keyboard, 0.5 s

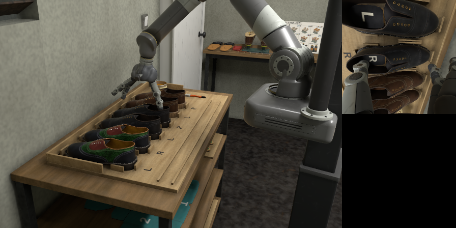R -125 518 1395, -13 99 5, -94 -14 32, 152, tips 0 -93 176, 30 125 157, 0 91 178, -30 124 157. Base. Camera 641, 1 39 92, 100 -2 0

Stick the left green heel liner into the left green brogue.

> a20 r33 s39
